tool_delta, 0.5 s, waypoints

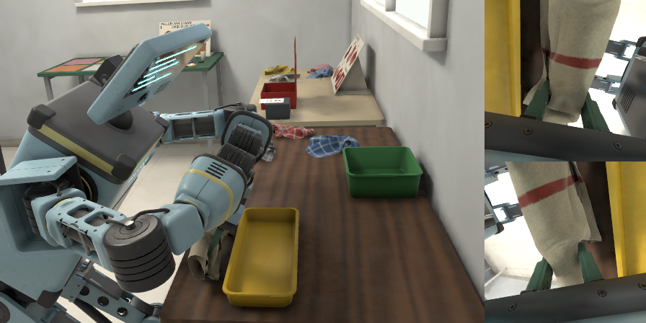R -124 565 987, -41 91 5, 90 41 -16, 35. L -103 566 1116, -41 91 5, -90 -41 17, 42. Base. Camera 645, -2 35 93, 100 6 0

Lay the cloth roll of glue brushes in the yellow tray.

R501536495496501501493 L499464495505500501492
